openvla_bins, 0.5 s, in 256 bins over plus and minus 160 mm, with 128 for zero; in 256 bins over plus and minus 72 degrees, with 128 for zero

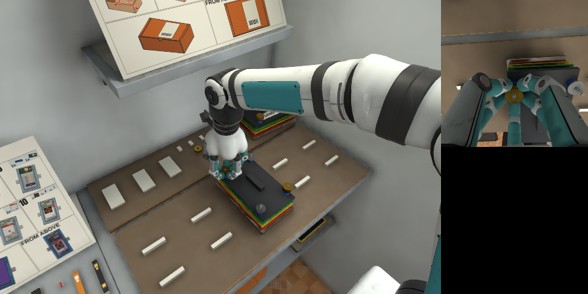R 14 61 707, 1 71 70, 94 24 -26, 19, tips 0 -19 146, 18 -5 147, 11 13 146, -10 14 146, -17 -5 147. Base. Camera 648, -1 -71 -70

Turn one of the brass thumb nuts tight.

128 128 128 128 140 140 41 128 122 128 134 126 128 131 132 129 124 133 129 122 127 128 128 128 128
